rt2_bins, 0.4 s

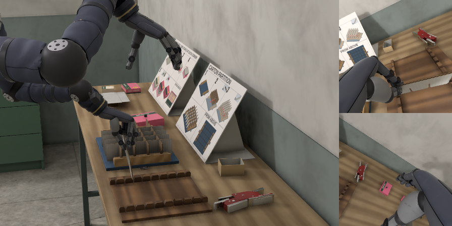R 558 -69 463, 0 0 -100, 100 0 0, 96, tips 15 -12 123, 21 106 124, 4 106 125, -13 107 122, -28 104 102. L 481 194 144, 15 -23 -96, -95 -30 -8, 0, tips 14 -39 125, 24 -50 125, 7 -54 124, -9 -41 57, -21 -40 52. Base. Camera 509 -1454 789, 6 95 -31, 100 -7 -1

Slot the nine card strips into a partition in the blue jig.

0 128 128 128 128 128 128 0 128 128 128 128 128 128 128 128 128 128 128 128 128 128 128 131 197 128 129 128 187 255 129 128 128 128 128 128 128 128 128 127 127 127 128 128 128 128 128 128
